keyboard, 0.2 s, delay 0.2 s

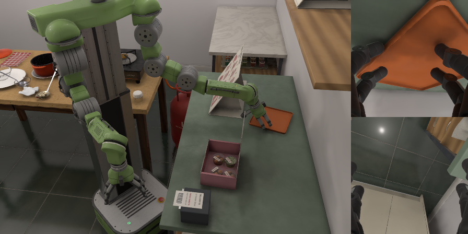R -233 970 785, 2 100 -5, 98 -1 20, 126, tips 19 -74 146, 18 74 147, -18 74 146, -18 -74 147. L 438 1071 1342, 45 88 17, -22 -7 97, 63, tips 19 39 146, 18 -40 147, -18 -39 147, -18 38 147. Base. Camera 1098, -2 61 80, 100 4 0

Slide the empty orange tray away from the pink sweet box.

R> x1 L> d12 w21 i1 q6 l1 x2
